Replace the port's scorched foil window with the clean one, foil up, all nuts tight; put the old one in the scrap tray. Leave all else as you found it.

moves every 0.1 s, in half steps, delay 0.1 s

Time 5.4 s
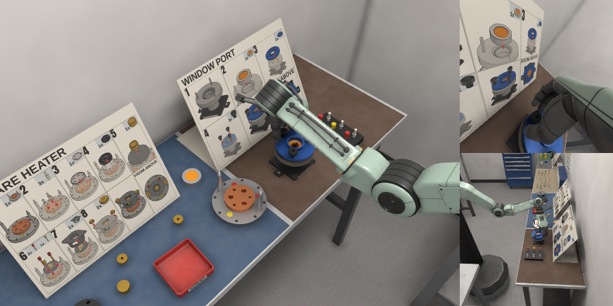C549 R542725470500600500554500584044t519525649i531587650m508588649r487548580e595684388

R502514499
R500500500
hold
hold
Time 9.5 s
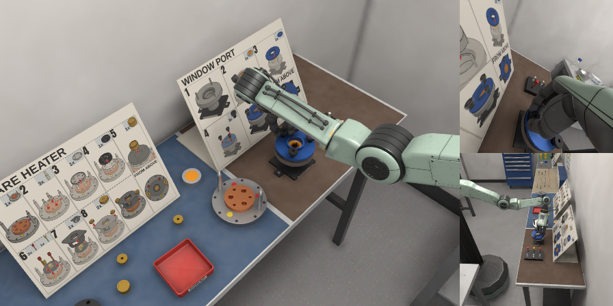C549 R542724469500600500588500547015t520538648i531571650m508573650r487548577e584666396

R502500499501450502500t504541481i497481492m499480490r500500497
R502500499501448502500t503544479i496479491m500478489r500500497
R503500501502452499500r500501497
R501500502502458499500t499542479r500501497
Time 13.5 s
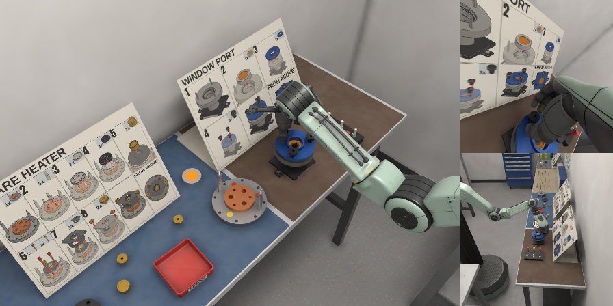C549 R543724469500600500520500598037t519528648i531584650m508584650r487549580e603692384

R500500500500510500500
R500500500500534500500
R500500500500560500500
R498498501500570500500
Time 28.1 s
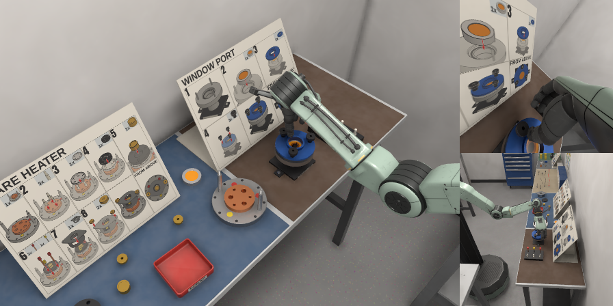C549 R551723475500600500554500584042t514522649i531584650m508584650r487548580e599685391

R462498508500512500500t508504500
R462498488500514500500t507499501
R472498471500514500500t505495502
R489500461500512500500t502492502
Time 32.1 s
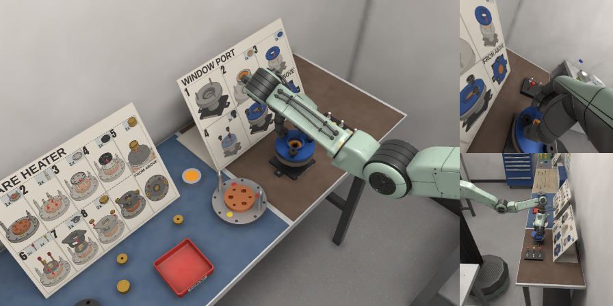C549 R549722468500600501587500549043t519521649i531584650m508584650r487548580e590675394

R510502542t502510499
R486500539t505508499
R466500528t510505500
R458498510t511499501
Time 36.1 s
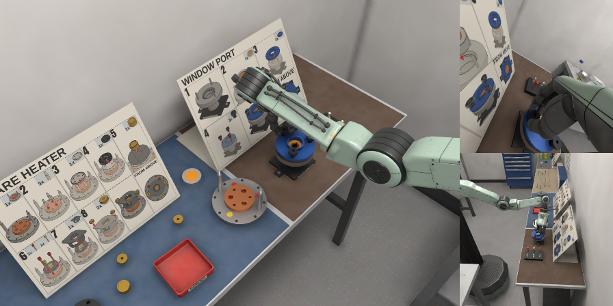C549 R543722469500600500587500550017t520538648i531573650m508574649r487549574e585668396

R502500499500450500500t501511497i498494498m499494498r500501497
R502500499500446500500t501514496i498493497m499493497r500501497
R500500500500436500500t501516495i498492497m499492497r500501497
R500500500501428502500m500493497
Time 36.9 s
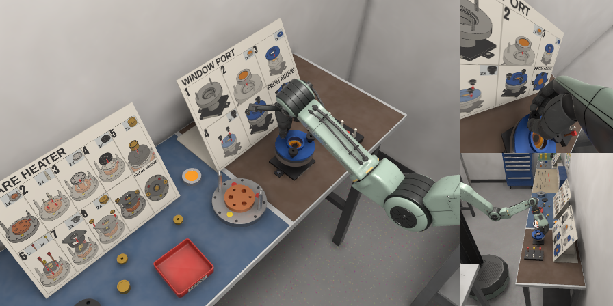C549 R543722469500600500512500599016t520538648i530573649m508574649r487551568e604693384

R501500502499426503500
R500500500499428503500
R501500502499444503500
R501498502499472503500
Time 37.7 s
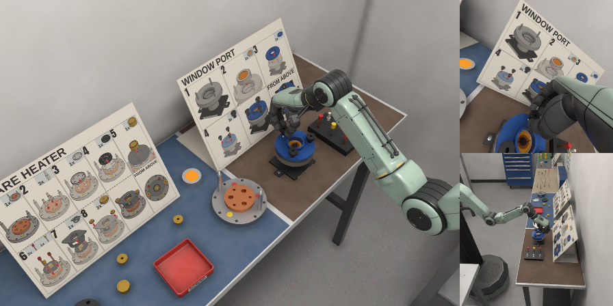C549 R543722469500600500445500584016t520538648i530573649m508574649r486552568e615697385

Ri500495499
R500492500500502500500
R503476501500506500500
R517468508500510500500
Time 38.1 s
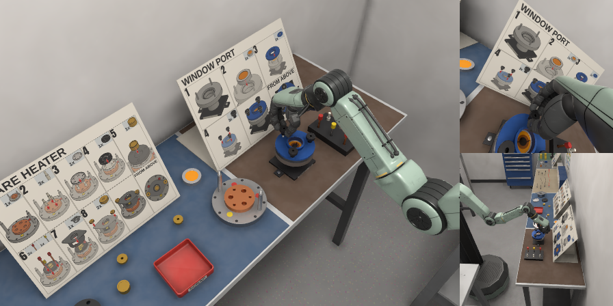C549 R543721469500600500446500584017t520537648i531573650m508574649r486552568e614697386

R546470521500512500500
R572478534500512500500
R588490542499512498500
R594498544499512498500t500511497i498494498
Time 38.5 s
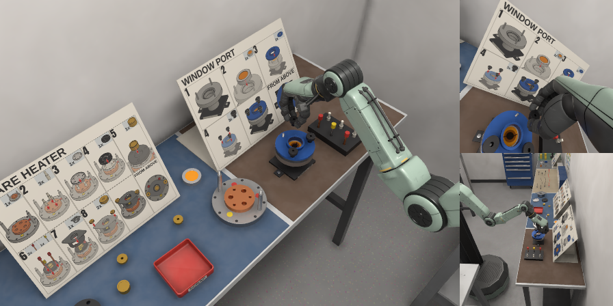C549 R552715473500600500453499588017t520537648i531573650m508574649r486552568e617697388

R593502542500512500500
R593502542500512500500t500512497
R593500542499512498500t501513497m500494498
R592498545499512498500t501514496i499493498
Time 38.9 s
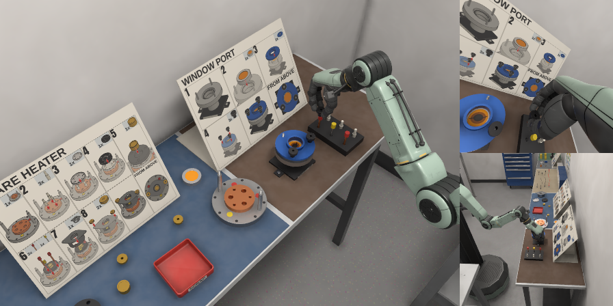C549 R573715483500600500461500592017t520537648i530573650m508574649r486552568e625699390

R592500545500512500500t501516495i499492497m499493497
R594500544500512500500
R593500542502512499500
R593498542502512499500
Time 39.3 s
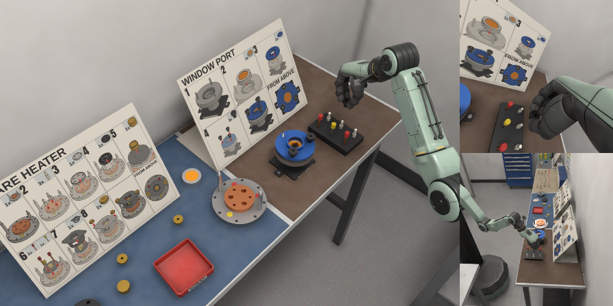C549 R593715492499600499470500595016t519538648i531573650m508574649r486552568e633699394

R593500542499512498500
R591502543499512498500t501513496i499493498
R591506543502512499500t501515496i499492498
R582524538502512499500
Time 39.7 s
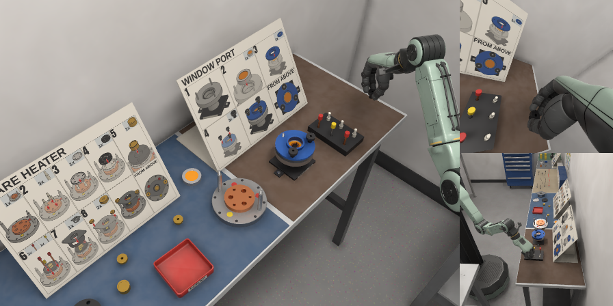C549 R614715501500600499478500598016t519538648i531573649m507574649r486552568e640697398

R562554527500512500500
R538582516500512500500
R517596508502514499500
R501592502501512497500
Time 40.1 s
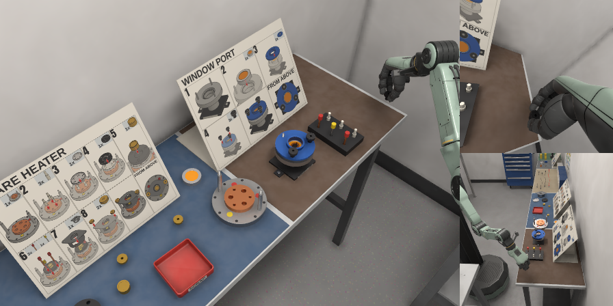C549 R628726508499600499487501599016t519538648i531572650m507574649r486552568e646697398

R497574497501508497500
R497550497502506499500
R497532497
R499516498
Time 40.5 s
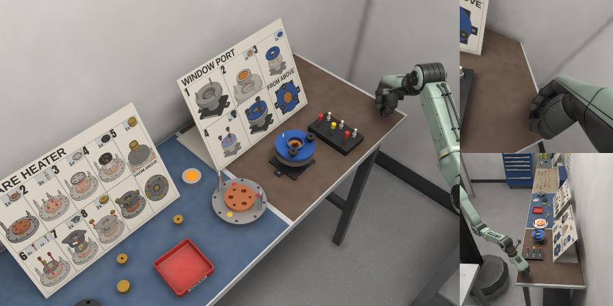C549 R628742508500600499494501600016t519538648i531572650m507574649r486552568e645700395

R500508500
hold
hold
hold
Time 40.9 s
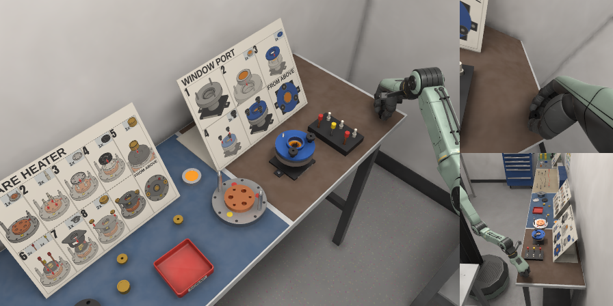C549 R628744508500600500495500600016t519538648i531572650m507574649r486552568e645700394

hold
Rt501509498i499496499m500496499
Rt500501500i500499500m500499500
Rt500499500i500501500m500501500
hold
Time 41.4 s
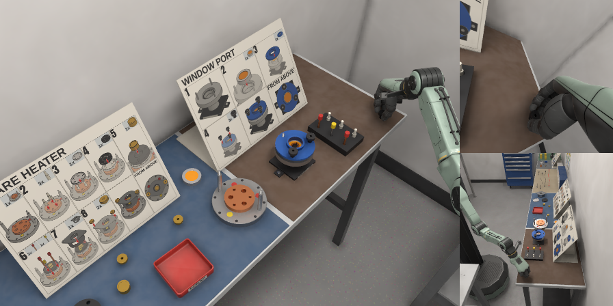C549 R628744508500600500495500600017t519537648i531573650m507574650r486552568e645700394

Rt500500499i500501500m500501500
Rt500499500i500501500m500501500
Rt500496500i500505500m500505500
Rt500492500i500510500m500509500r500498505
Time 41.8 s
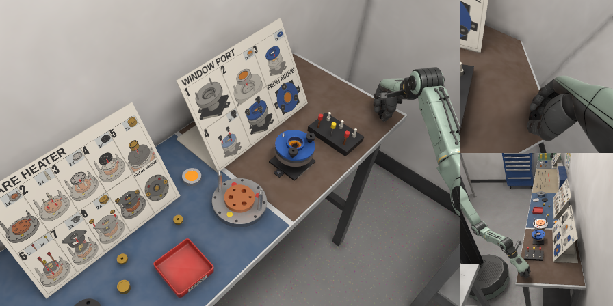C549 R628744508500600500495500600021t519535648i531574650m507576650r486552568e645700394

Rm500507500r501497508
Rt500497500r501497508
Rm501501500r500499506
Rr500499504
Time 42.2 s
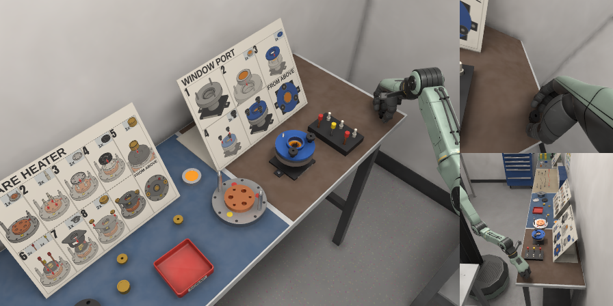C549 R628744508500600500495500600036t519528648i531584650m507584650r487549576e645700394

R500492500r500500503
R500474500500504500500
R500450500500508500500r500500501
R500426500500510500500
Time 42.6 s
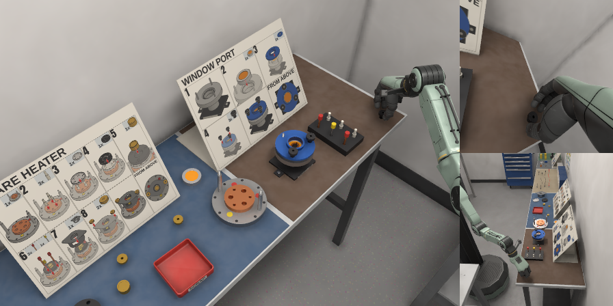C549 R628740508500600500497500600036t519529648i531584650m508584650r487549579e645700394

R495408498500512500500
R487402490500514500500
R466416478500514500500
R438450459497514499500
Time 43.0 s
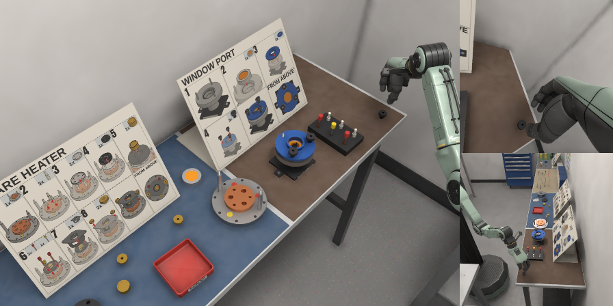C549 R626721507499600501507499600036t519529648i531584650m508584650r487548580e643698397

R418482447497514499500
R411498441497514499500
R410500439497514499500
R410500439499514498500
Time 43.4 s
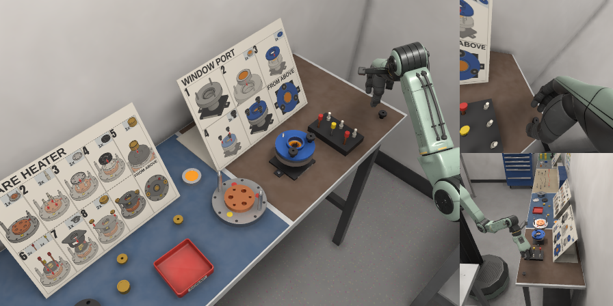C549 R609716495500600500517500598036t519529648i531584650m508584650r487548580e635699394

R411502441500514500500
R411502441498514501500
R411500441498514501500
R411500441498514501500
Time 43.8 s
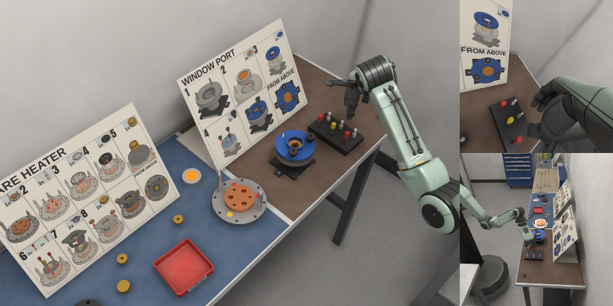C549 R589717482500600501528499596036t519529648i531584650m508584650r487548580e625700387

R411500441498514501500
R413500442497514499500
R419506444499514498500
R431516454500512500500
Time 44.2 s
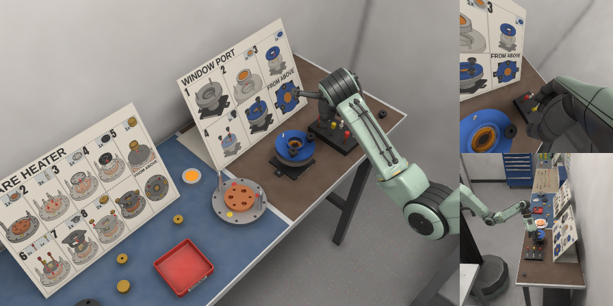C549 R572717471500600500538500593036t519529648i531584650m508584650r487548580e615699383

R451524467498510501500
R478528486
R497522497
R503512501
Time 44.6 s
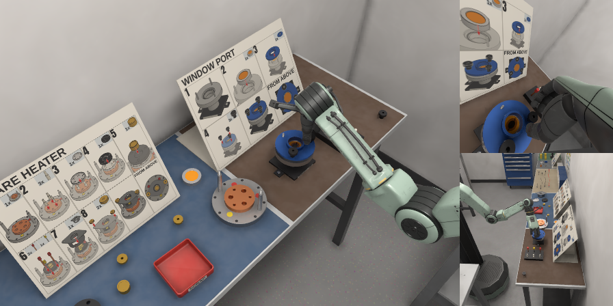C549 R561722464500600500545500590036t519529648i531584650m508584650r487548580e609697380

R501504502
R500502500
hold
hold
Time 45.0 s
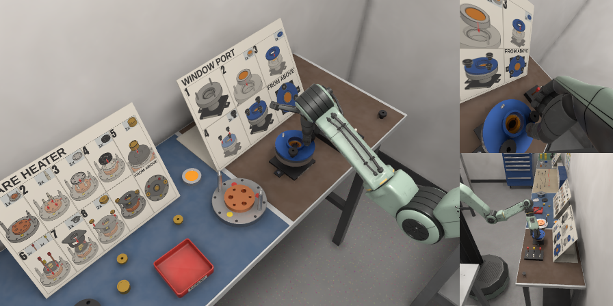C549 R561723464500600500544500590036t519529648i531584650m508584650r487548580e610698380

hold
R500502500500504500500t500502500i499497500m500497500
R500506500500508500500t501508499i499495499m500496499r500500499
Rt500501500i500498500m500499500r500500501
Rt500502500i500497500m500498500r500500501
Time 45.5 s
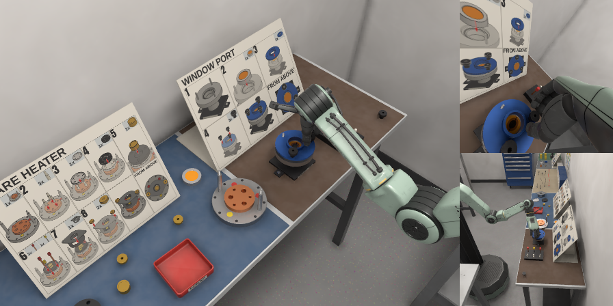C549 R561724464500600500547500588031t519531648i531582650m508582649r487548580e609697380

Rt500502501i500496501m500496501
Ri500495500
Rt500504500i500494500m500495500r500500499
Rt500505500i500493500m500494500
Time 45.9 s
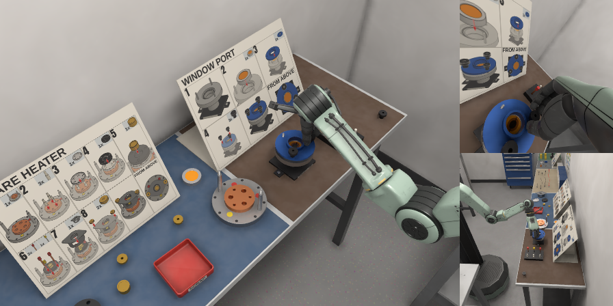C549 R561724464500600500547500588024t520534649i531577650m508578650r487548580e609697380

Rt500505500i500494500
Rt500503499i500497499m500498499
Rt502521493i498490496m499491495r500500498
Rt504537484i497482492m499483491r500500496
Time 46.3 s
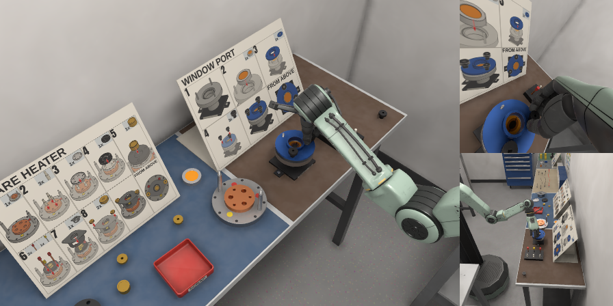C549 R561724464500600500547500588018t520536649i531572650m508574650r487548579e609697380

Rt506545478i496478490m498479489
R503498501500496500500r500500496
R503498501500478500500i495478491m499478490r500500497
R504498500500458500500m501478489r500500497
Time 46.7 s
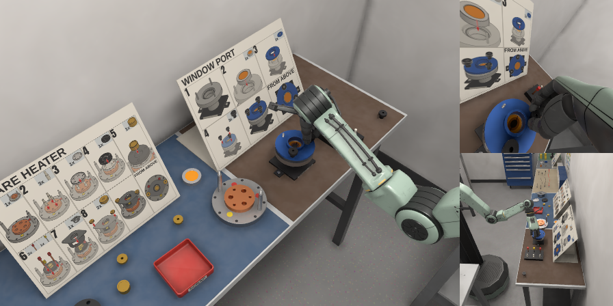C549 R561724464500600500544500590013t519540648i531570649m505574649r487548574e610698380

R505498502501448502500r500501497
R503498501501446502500
R501498502500452500500t500542479m499480490r500501497
R499498503500458500500
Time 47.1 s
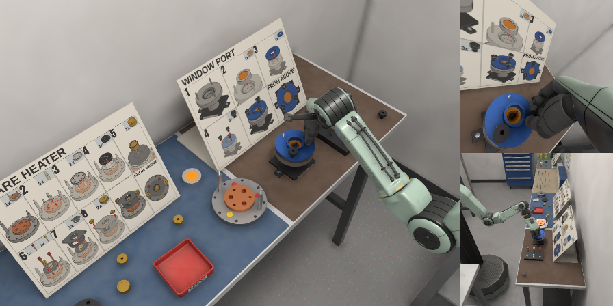C549 R562724464500600500508500600013t527540648i530572650m508571649r487549571e617702377

R500498500501464502500t495542480i497476490r500501497
R501498502501468502500
R501498502500468500500t493541480r500502498
R503498503500468500500
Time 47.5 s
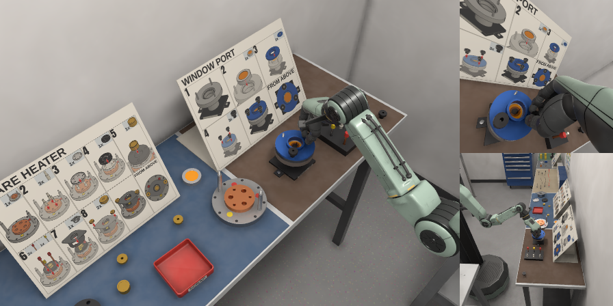C549 R561724464500600500481500598009t528542648i531569649m505570649r487550568e621704376

R503498503500468500500t491539480i496480491
R503498503498466501500
R503498501499466503500t488538480
R503498501501468502500
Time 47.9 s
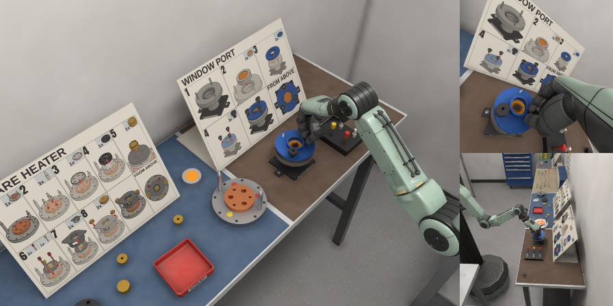C549 R561724464500600500458500591007t531543647i532569649m505570648r486552567e624705377

R501498502500480500500t485538481
Rt483538481
hold
hold
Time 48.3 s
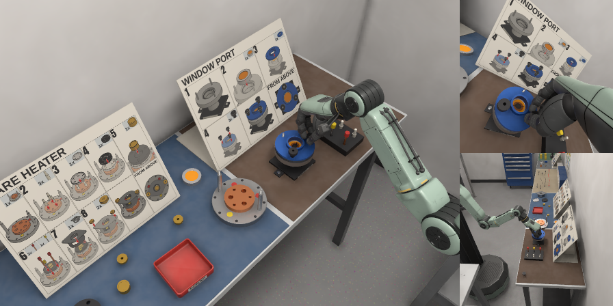C549 R561724464500600500449500586007t531543647i531569650m505569648r486552567e626705377

R501498502500500500500t491520493i498489496m501491496
R501498502500502500500t500500499i500500501m500499500
R501498502498504501500t500500499i500501500m500501500
R501500502498504501500t499500500
